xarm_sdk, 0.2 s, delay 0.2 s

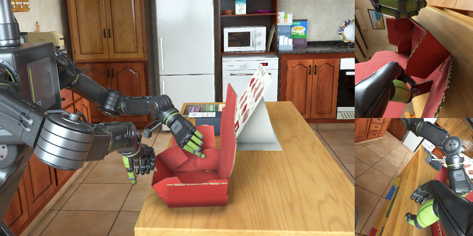R 343 18 39, 1 18 -98, 16 97 18, 34, tips 15 22 124, 21 72 126, 4 72 125, -12 72 122, -27 74 109. L 543 125 61, 74 3 -67, -4 100 0, 0, tips 15 -40 124, 17 -52 126, 6 -45 63, -10 -43 56, -22 -42 51. Base. Camera 545 -1081 518, -6 96 -27, 100 5 -4
right.set_servo_cartesian([343.0, 18.1, 38.9, 169.7, -0.9, 170.9])
right.set_gripper_position(304)
right.move_thumb(15.1, 22.4, 124.1)
right.move_index(20.7, 71.7, 125.5)
right.move_middle(4.0, 71.8, 125.0)
right.move_ring(-12.2, 72.1, 121.8)
right.move_little(-27.3, 74.3, 109.2)
left.set_servo_cartesian([542.6, 125.5, 61.1, 179.8, 47.9, -177.8])
left.set_gripper_position(0)
left.move_thumb(14.5, -40.4, 124.0)
left.move_index(16.5, -51.6, 125.7)
left.move_middle(6.2, -44.8, 63.0)
left.move_ring(-10.0, -43.2, 55.9)
left.move_little(-22.1, -41.9, 50.6)
base.move(0.0, 0.0, 0.0)

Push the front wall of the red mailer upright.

right.set_servo_cartesian([376.6, 19.1, 49.0, 169.3, -0.8, 170.4])
right.set_gripper_position(301)
right.move_thumb(15.2, 22.3, 124.1)
right.move_index(20.6, 71.8, 125.2)
right.move_middle(4.1, 71.1, 125.0)
right.move_ring(-12.2, 71.6, 121.1)
right.move_little(-27.6, 74.2, 109.2)
left.set_servo_cartesian([544.7, 127.2, 51.4, 179.1, 47.0, -178.3])
left.move_thumb(22.8, -73.2, 107.0)
left.move_index(24.5, -17.6, 105.8)
left.move_middle(6.2, -44.8, 62.9)
left.move_ring(-10.2, -43.1, 55.8)
left.move_little(-21.5, -41.5, 50.9)
base.move(0.0, -0.1, 0.0)
